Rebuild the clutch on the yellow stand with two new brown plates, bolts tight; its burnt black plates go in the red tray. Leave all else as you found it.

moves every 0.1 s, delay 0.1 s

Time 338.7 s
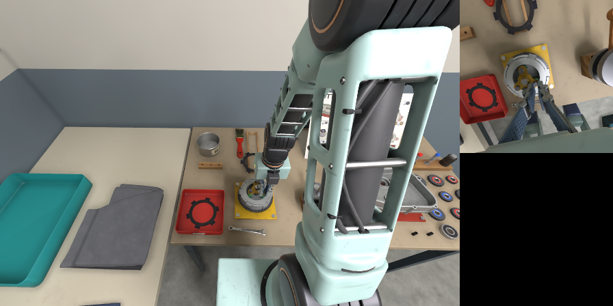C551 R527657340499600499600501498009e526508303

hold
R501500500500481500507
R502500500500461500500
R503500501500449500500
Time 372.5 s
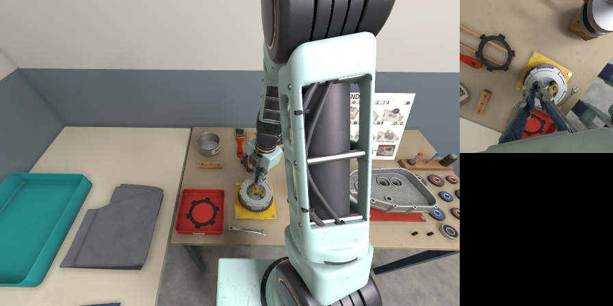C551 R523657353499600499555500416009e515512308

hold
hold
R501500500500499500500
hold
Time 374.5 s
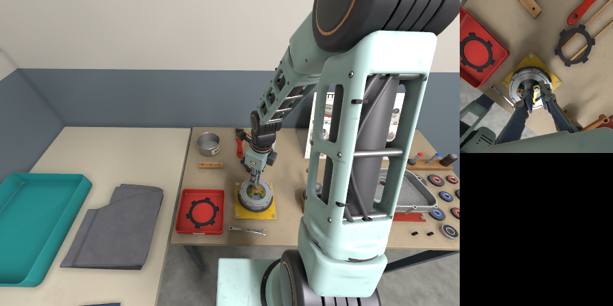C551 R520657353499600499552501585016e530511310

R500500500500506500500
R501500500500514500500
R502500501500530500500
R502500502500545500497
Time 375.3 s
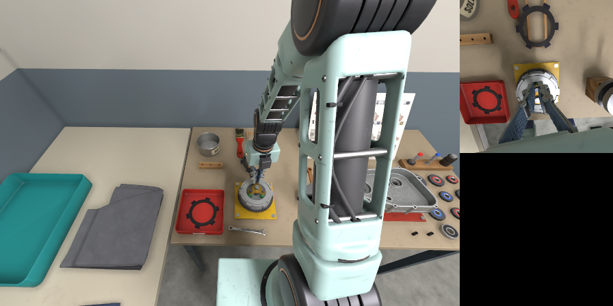C551 R521657353499600499600501507009e524511309

R504499499500555500500
R504499498500555500500
R503499498500551499500
R502499498499543499500e481502498
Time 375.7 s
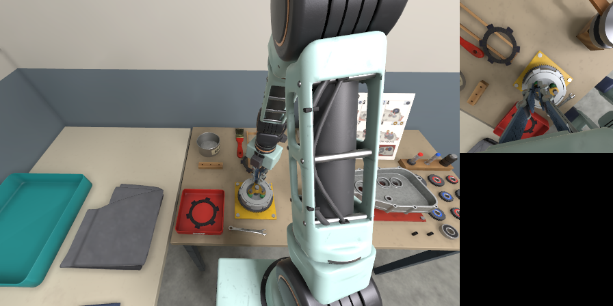C551 R523657353499600500566500425009e517512308

R502499499500525499500
R501499499500509499500
hold
hold
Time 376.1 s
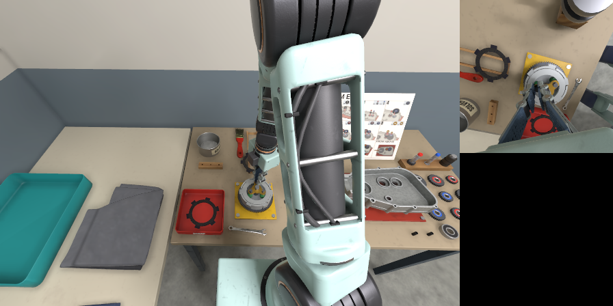C551 R523657352499600499547500412009e513512308

R500499501500480500507
R499499502500461500500
R498500502500450500500
R497501502500444500500
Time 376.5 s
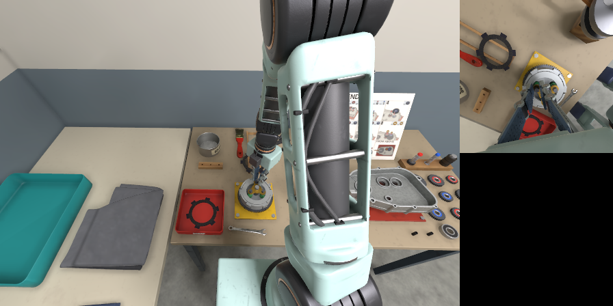C551 R522657353499600499577500436016e516512308

R497500501500442500500
R496500500500441500500
R496500499500442500500
R496500499500442500500
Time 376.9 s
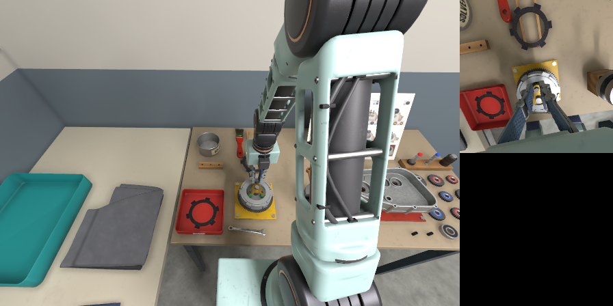C551 R521657353500600500599500517016e522511309

R497500498499442501500
R498500498499447500500
R499500499500467500500
hold
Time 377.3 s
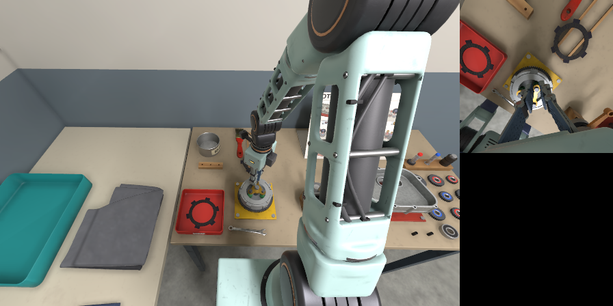C551 R520657353500600499556501583016e529511310

hold
R500500500500500500500
hold
R500500500500501500484
R500500500500506500500
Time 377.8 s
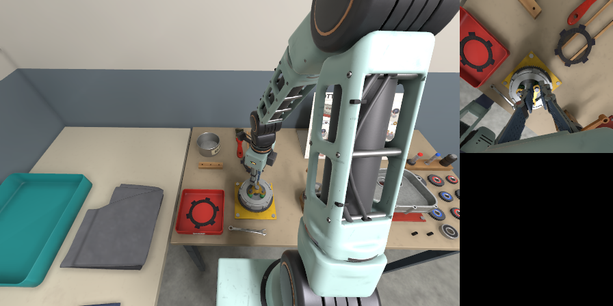C551 R520657353500600499552501586016e530511310

R500500501500514500500
R501500502500530500500
R502500502500545500500
R503500502500553500500
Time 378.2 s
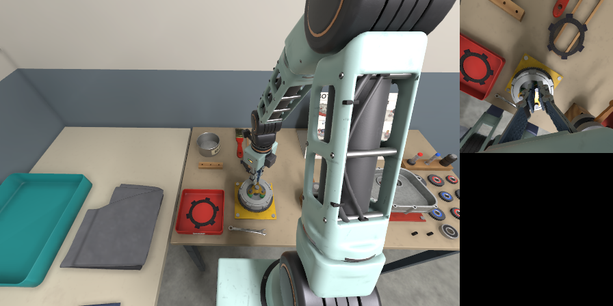C551 R520657353499600499583501556009e527511310

R503500501500555500500
R504499501500555500500
R504499500500555499500
R504499499500556499500
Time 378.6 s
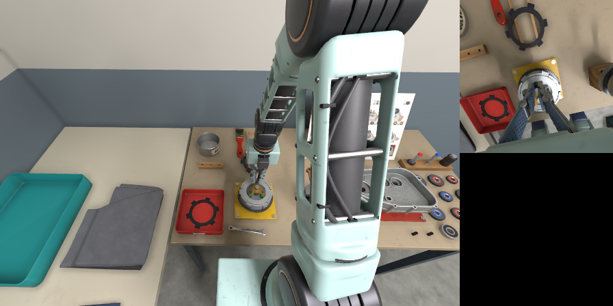C551 R522657353499600499597501476009e521512309

R504499498500554499500
R503499498500550499500
R503499498500543499500
R502499499500526499500
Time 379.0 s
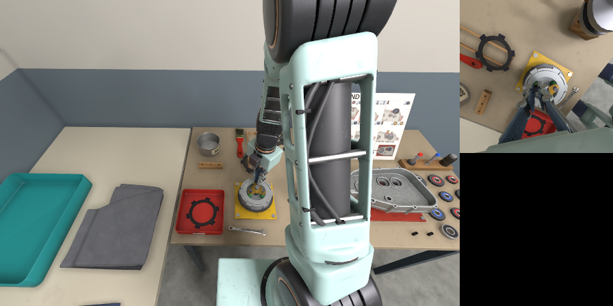C551 R523657353499600500561500420009e516512308

hold
hold
hold
R500499501500481500510
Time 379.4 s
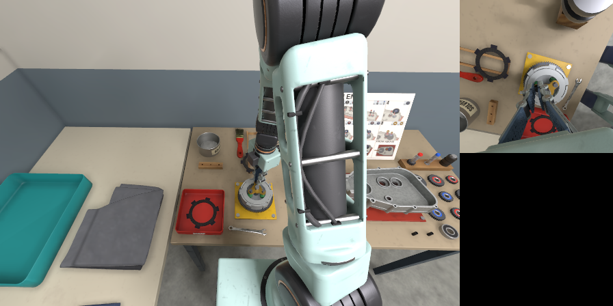C551 R523657352500600500548500412009e514512308

R499499502500462500507
R499500502500451500500
R497500502500447500500
R497500501500448500500
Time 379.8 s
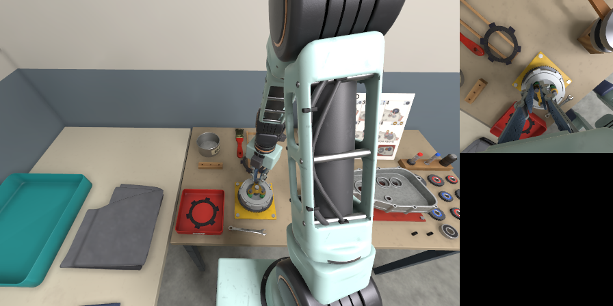C551 R522657353500600500592500461016e520512309

R497500500500456500500
R498500500499473500500
R499500500499491500500
hold
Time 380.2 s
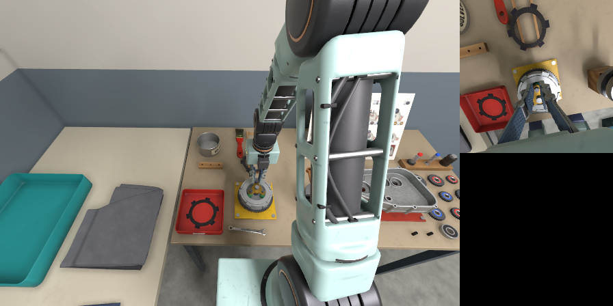C551 R521657354500600499600500503016e523511309

hold
R500500500500500500484
hold
hold
hold
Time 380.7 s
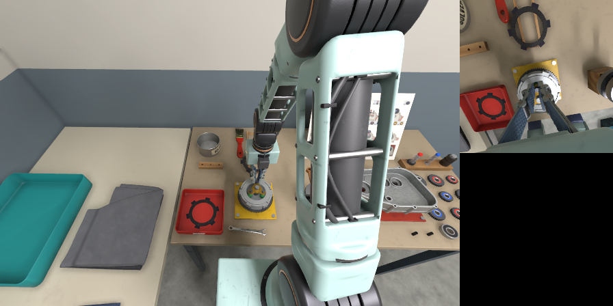C551 R521657353500600499600500503010e523512309

hold
hold
R501500500500502500500
R501500500500513500500
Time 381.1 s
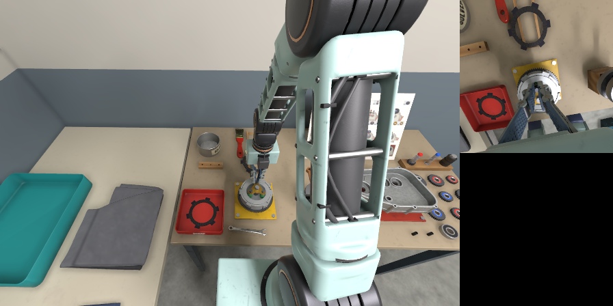C551 R521657353500600499600500503009e523512309

R502500500501526500500
R502500500501531500500
R502500500500529500500e488501498
R502500500499518500500
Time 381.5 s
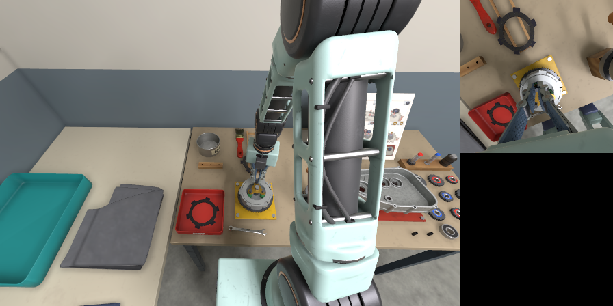C551 R522657353499600500595501467009e519512309

R501500500500507499500
hold
hold
R501500500500501500510
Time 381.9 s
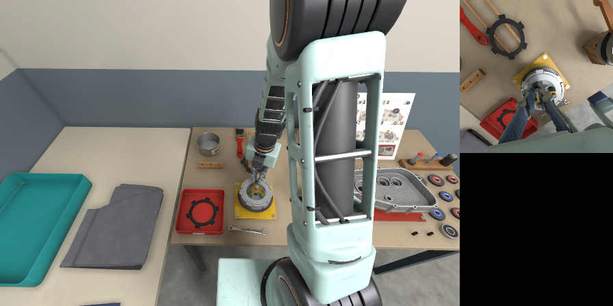C551 R522657353500600499591500458009e518512309

R501500500500501500507
R500500500500500500500
hold
R499499500
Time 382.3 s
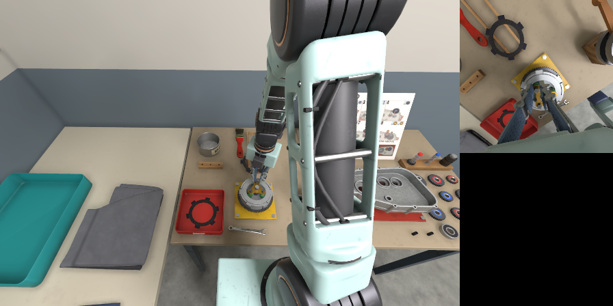C551 R522657353500600499590500457016e518512309

R500495500
R500491500
R500489499
R500489499
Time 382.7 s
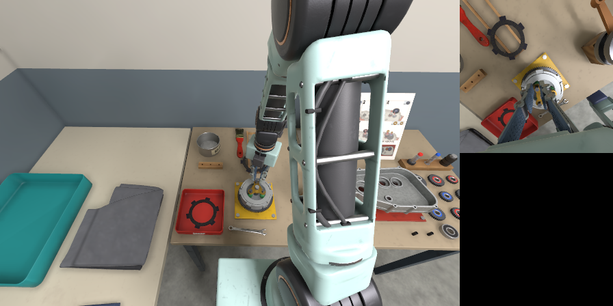C551 R522655353499600500590500457016e518511307

R500493500
hold
hold
R500491500500500500540
